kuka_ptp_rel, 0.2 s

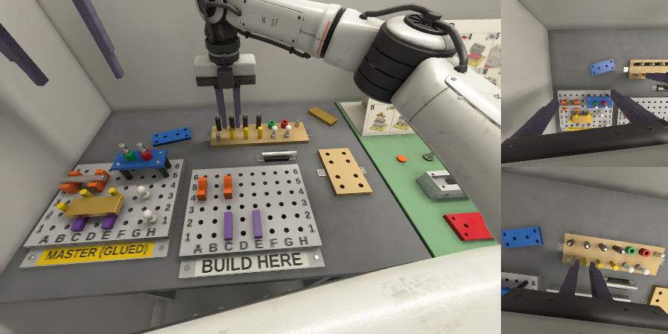R joints 96 7 -87 56 -87 97 -123, 568 -51 927, 0 0 -100, -14 -99 0, 25. L joints 125 21 -118 50 123 -101 24, 571 234 1087, 0 0 -100, 0 -100 0, 128. Torso joints 289. Base. Head -12 51. Camera 144 -16 1252, 61 -13 -78, -21 -98 0

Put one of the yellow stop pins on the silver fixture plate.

R: PTP_REL {A1 -0.24, A2 0.07, A3 -0.11, A4 0.14, A5 -0.10, A6 -0.25, A7 0.05}
L: PTP_REL {A1 -0.01, A2 -0.03, A3 0.00, A4 -0.05, A5 0.00, A6 -0.02, A7 -0.01}
